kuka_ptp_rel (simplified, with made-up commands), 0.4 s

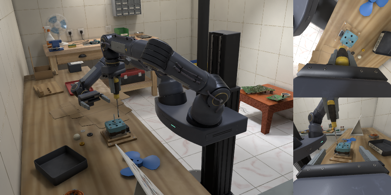R joints 46 62 33 73 22 93 55, 469 -207 131, -26 96 -7, 97 26 0, 110. L joints -11 56 62 81 -54 92 -166, 404 -87 237, 0 0 -100, 89 45 0, 29. Torso joints 499. Base. Camera 727 977 640, -38 -84 -38, -90 43 -5

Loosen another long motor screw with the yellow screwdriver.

L: PTP_REL {A1 0.38, A2 0.50, A3 -0.47, A4 1.11, A5 -0.47, A6 -1.24, A7 0.43}
L: GRIP(0.0)
